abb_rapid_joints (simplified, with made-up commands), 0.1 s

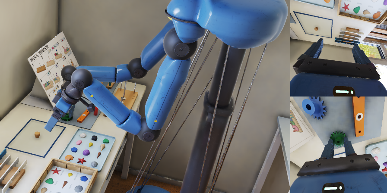R joints -16 26 60 0 -86 -63, 568 -72 37, 0 0 -100, -98 17 0, 34. L joints 13 2 129 6 -106 -10, 482 285 248, 43 0 -90, 0 100 0, 94. Torso joints 706. Base. Camera 31 1371 1071, 10 -86 -50, -97 -20 15
T_ROB_R: MoveAbsJ [-16.5,26.2,59.6,-0.2,-85.6,-63.4], v10, fine, tool0;
T_ROB_R: g_MoveTo 34.3;
T_ROB_L: MoveAbsJ [12.8,2.3,128.9,5.6,-106.4,-10.1], v10, fine, tool0;
T_ROB_L: g_MoveTo 94.0;
Set_torso [705.9];
Set_base [0.0,0.0,0.0];

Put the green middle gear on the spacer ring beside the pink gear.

T_ROB_R: MoveAbsJ [-16.5,26.5,57.8,-0.2,-84.1,-63.4], v80, fine, tool0;
